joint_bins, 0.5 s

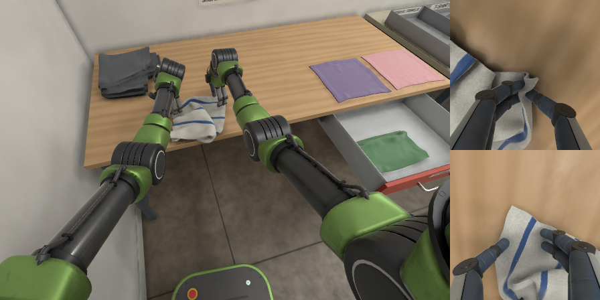R joints -8 57 41 7 -58 169, 823 -105 829, 0 0 -100, -96 -30 0, 50, tips 0 -34 146, 12 33 147, -12 33 147. L joints -14 55 43 -26 -67 -138, 800 82 819, 0 0 -100, 91 41 0, 0, tips 0 7 145, 12 -9 146, -12 -9 146. Torso joints 477. Base. Head -10 55. Camera 106 -13 1472, 56 -10 -82, -17 -99 0

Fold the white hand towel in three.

129 128 122 132 134 125 102 128 128 128 128 128 128 128 128 128 128 128 128 128 128 128 0 128 128 128 128 128 128 128 128 128 128 128 128 128 128 128
